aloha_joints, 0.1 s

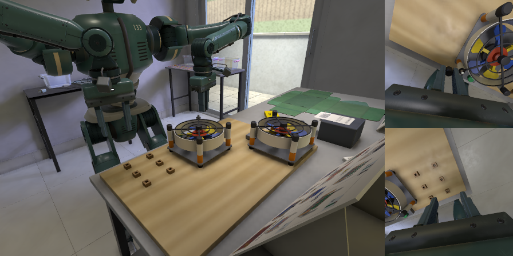R joints 119 40 -121 119 -75 70 77, 387 -155 169, 0 0 -100, -11 -99 0, 50. L joints 102 54 -109 132 -90 79 96, 332 187 129, 0 1 -100, 34 -94 -1, 16. Torso joints 386. Base. Camera 912 -298 394, -73 54 -42, 61 79 -4
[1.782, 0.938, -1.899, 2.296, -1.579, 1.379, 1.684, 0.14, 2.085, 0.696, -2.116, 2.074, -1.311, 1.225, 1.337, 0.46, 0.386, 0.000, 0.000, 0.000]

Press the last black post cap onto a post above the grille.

[1.770, 0.834, -1.871, 2.252, -1.560, 1.370, 1.742, 0.00, 2.082, 0.696, -2.117, 2.074, -1.314, 1.222, 1.339, 0.46, 0.388, 0.000, 0.000, 0.000]
